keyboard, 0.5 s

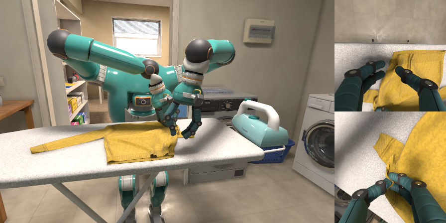R 27 257 714, 39 92 8, -78 38 -49, 0, tips 0 -4 144, 12 4 146, -12 6 146. L 42 213 525, -19 98 -4, -96 -19 -19, 20, tips 0 19 145, 12 -18 147, -12 -18 147. Camera 1165, 1 28 96, 100 -2 0

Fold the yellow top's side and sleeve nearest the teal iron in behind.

R> l2 L> a33 f19 s2 i2 q1 l8
